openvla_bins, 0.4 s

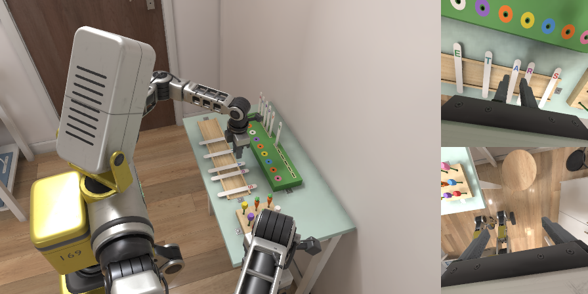R 86 282 680, -1 69 72, 37 67 -64, 110. L 62 20 1189, 1 69 72, 30 69 -66, 23. Base. Camera 947, 1 -69 -72

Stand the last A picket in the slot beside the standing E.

128 128 128 128 128 128 255 117 145 136 118 104 152 53 128 128 128
